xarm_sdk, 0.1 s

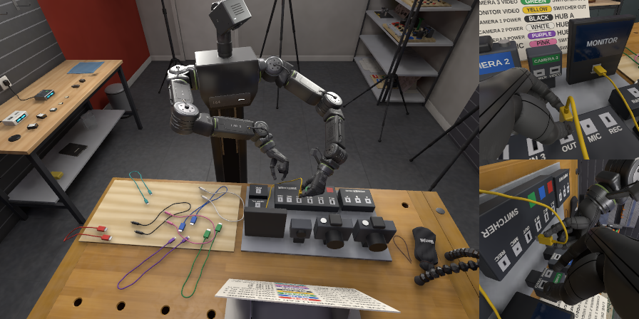R 518 134 155, 66 -22 -72, 27 96 -5, 9, tips 13 24 104, 13 54 105, 5 37 63, -9 33 55, -18 32 50. L 567 218 100, -17 -62 -77, -97 26 0, 7, tips 13 -26 104, 13 -53 105, 5 -37 53, -9 -36 47, -18 -35 43. Base. Camera 1209 -116 925, -73 10 -68, 17 99 -4
right.set_servo_cartesian([518.3, 134.2, 155.5, -176.4, 44.1, 166.9])
right.set_gripper_position(91)
right.move_thumb(12.7, 24.2, 104.3)
right.move_index(12.6, 54.3, 105.5)
right.move_middle(5.5, 36.5, 62.7)
right.move_ring(-8.5, 33.4, 55.3)
right.move_little(-17.8, 32.4, 49.7)
left.set_servo_cartesian([567.2, 217.8, 100.3, 179.9, -40.0, -105.1])
left.set_gripper_position(69)
left.move_thumb(13.2, -26.0, 104.2)
left.move_index(13.2, -52.7, 105.0)
left.move_middle(5.3, -37.5, 52.6)
left.move_ring(-8.5, -35.9, 47.0)
left.move_little(-18.2, -34.6, 42.8)
base.move(0.0, 0.0, 0.0)

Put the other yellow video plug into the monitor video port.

right.set_servo_cartesian([518.4, 134.4, 155.3, -176.4, 44.1, 166.9])
right.set_gripper_position(93)
right.move_thumb(12.5, 23.7, 103.8)
right.move_index(12.4, 54.7, 105.4)
right.move_middle(5.4, 36.5, 62.8)
right.move_ring(-8.6, 33.4, 55.4)
right.move_little(-17.2, 32.4, 49.5)
left.set_servo_cartesian([567.3, 218.0, 95.8, 179.9, -40.3, -105.1])
left.set_gripper_position(0)
left.move_thumb(15.0, -44.9, 97.2)
left.move_index(15.9, -35.4, 98.8)
left.move_middle(5.3, -37.0, 53.3)
left.move_ring(-8.6, -36.1, 46.9)
left.move_little(-17.7, -34.1, 43.2)
